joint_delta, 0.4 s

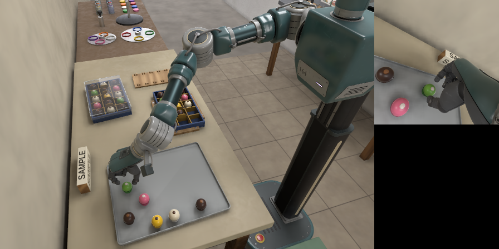R joints 82 6 -106 60 -130 63 -94, 701 41 901, 2 0 -100, 97 -26 2, 21, tips 15 22 124, 16 72 125, 7 44 74, -10 40 66, -22 39 59. Torso joints 751. Base. Camera 653 523 1559, -22 -70 -68, -96 29 0

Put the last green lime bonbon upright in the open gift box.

R483493493479491483502493t500505500i500496500m500500500r500500499l500500500 B500500500
